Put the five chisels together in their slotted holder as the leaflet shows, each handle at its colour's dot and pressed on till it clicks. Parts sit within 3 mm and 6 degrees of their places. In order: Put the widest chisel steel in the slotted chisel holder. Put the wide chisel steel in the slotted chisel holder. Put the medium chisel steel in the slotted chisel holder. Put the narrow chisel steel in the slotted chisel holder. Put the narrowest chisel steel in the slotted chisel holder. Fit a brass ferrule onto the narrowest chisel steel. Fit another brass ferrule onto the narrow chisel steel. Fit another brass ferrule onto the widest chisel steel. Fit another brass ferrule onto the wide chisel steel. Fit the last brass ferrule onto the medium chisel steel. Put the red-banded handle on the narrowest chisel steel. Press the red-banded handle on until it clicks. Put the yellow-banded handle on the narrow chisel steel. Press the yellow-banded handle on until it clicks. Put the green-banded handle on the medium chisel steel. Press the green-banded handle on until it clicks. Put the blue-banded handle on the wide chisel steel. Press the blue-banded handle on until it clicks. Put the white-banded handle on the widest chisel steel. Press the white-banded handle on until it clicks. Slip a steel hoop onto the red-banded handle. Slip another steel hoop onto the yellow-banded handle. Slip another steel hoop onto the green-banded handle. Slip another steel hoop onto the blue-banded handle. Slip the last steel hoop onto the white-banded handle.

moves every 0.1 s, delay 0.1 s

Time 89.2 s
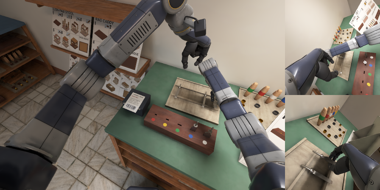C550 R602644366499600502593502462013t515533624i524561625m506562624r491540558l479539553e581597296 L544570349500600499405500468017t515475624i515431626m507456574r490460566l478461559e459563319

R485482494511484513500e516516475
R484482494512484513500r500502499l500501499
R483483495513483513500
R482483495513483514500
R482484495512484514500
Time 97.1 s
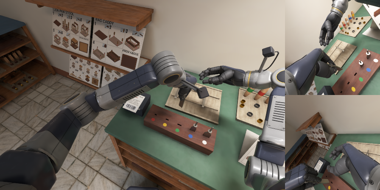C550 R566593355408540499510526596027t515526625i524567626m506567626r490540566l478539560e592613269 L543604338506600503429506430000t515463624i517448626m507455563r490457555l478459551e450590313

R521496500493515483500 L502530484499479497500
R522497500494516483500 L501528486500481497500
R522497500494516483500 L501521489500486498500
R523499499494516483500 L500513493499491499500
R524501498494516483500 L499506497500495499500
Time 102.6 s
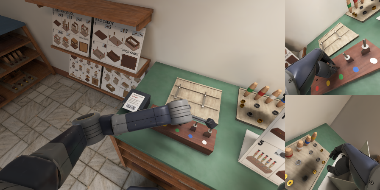C550 R659609338504600499594496465027t515526624i524568625m506567626r490540566l478539560e611585277 L545636330502600497456498410000t515463624i516448626m507455563r490457555l478459551e455603304

Lt500503500i500497500
Lt501504500i500496500
Lt501511500i499485500m500501505r500502504l500501504
Lt500510500m500501504r500501503l500501503
L499498499t500506500m500501507r500502506l501502505
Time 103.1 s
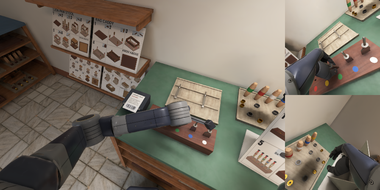C550 R659609338504600499594496465027t515526624i524568625m506567626r490540566l478539560e611585277 L545637330502600497456498410006t515469624i516441626m507455564r490457556l478459552e455604303

L499490499r500501503l501500503
L499480499m500499504l500500503
L499470499m500500502r500500502l500500503
L499462499m499500502l500500502e507482512
L499459499m499500502r500500502e508480513
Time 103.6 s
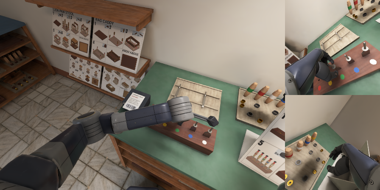C550 R659609338504600499594496465027t515526624i524568625m506567626r490540566l478539560e611585277 L545630330502600497456498410017t515476624i515431626m507456571r490459562l478460557e456601305

L499461499m500500502r500500502l501500501e509481511
L499470499m500500502
L499479499r500500502
L499489499
L499496499r500501501l500501500
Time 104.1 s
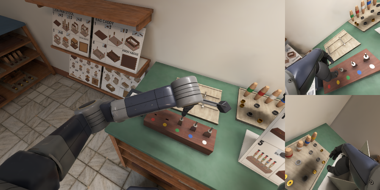C550 R659609338504600499594496465027t515526624i524568625m506567626r490540566l478539560e611585277 L545612330502600497456498410017t515475624i516431626m506456574r490459565l479460559e460592310

hold
hold
hold
B500501501
B503507505
B508518513
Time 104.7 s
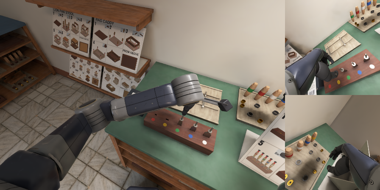C549 R658609338504600499594496465027t515526624i524568625m506567626r490540566l478539560e611585276 L544611330501600497456498410017t515475624i516431626m506456574r490460566l479461559e460592311

B514530523
B518541531
R494497502499500499500 B522549537
B524554541
B524555542
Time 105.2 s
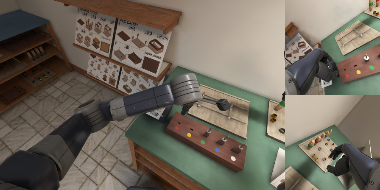C550 R658609339504600498594496465027t515526624i524568625m506567626r490540566l478539560e615585273 L544611330502600497456498410017t515475624i516431626m506456574r490460566l479461559e463592309

B522553540
B520548536
B517540531
B514530524
B509518514
